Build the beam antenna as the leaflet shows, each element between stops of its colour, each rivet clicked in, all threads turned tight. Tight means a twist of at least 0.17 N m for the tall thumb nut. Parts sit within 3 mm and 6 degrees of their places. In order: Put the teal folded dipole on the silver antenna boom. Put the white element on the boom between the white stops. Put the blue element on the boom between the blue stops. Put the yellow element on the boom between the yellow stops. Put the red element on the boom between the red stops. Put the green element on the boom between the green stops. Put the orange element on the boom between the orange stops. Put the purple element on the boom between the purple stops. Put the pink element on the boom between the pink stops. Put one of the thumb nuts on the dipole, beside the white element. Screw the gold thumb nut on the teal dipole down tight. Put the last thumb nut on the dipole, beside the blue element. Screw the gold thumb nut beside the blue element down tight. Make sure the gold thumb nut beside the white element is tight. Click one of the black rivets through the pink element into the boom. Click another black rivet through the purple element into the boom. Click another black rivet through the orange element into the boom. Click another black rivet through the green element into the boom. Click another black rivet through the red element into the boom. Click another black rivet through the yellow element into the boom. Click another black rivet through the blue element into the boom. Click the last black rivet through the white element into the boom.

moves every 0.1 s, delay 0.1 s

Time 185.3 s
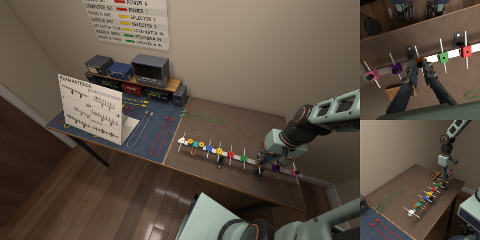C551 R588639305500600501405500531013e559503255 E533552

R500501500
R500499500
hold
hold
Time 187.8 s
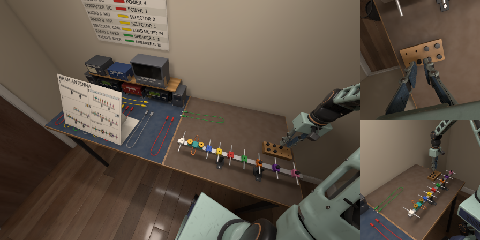C552 R633649332499600500405499531019e589525279 E533552

hold
hold
R500507500
R500514500
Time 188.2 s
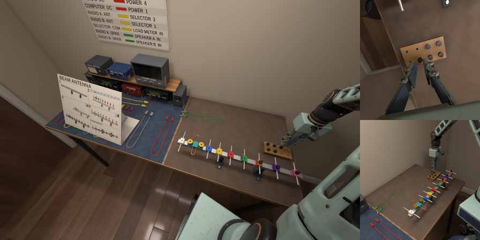C552 R634650332500600500405500531019e589525279 E533552

R500517500
R499515501
R499513500
R500510500
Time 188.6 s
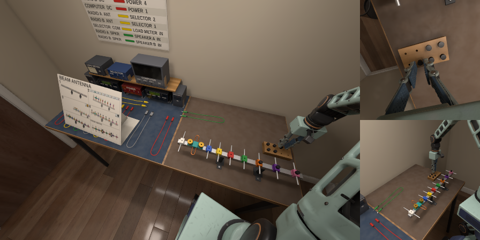C552 R634655332500600500405500531019e591528281 E533552

R500506500
hold
R500500500
R500499500500500500480
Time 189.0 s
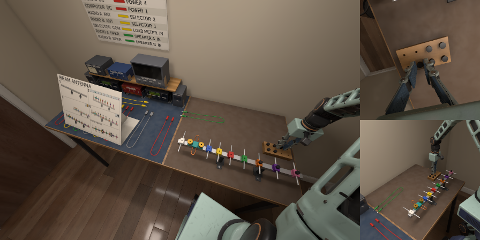C552 R634659332500600500405500531019e592530282 E533552

hold
R500500500
hold
hold
